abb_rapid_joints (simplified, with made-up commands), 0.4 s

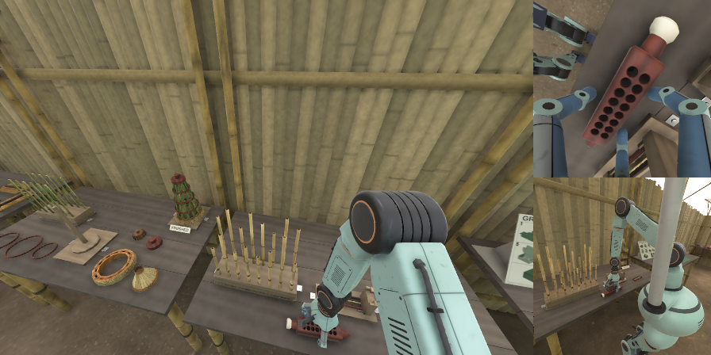R joints -12 46 127 -31 1 41, 334 83 34, -1 1 -100, 100 4 -1, 82, tips 0 -49 146, 42 25 146, -42 24 146. Torso joints 302. Base. Head 11 34. Camera 58 227 854, 82 16 -56, 19 -98 0
MoveAbsJ [-12.4,46.3,127.3,-31.2,1.1,41.0], v10, fine, tool0;
g_MoveTo 81.7;
Set_thumb [0.0,-49.3,146.1];
Set_index [42.0,24.5,146.2];
Set_middle [-42.1,24.4,146.3];
Set_torso [302.5];
Set_base [0.0,0.0,0.0];
Set_head [10.9,33.8];

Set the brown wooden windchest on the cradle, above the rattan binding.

MoveAbsJ [-12.5,46.6,127.3,-40.3,0.9,50.2], v100, fine, tool0;
g_MoveTo 80.9;
Set_thumb [0.0,-47.8,146.1];
Set_index [41.1,24.0,146.2];
Set_middle [-41.2,23.9,146.3];
Set_base [-0.2,-0.1,0.0];
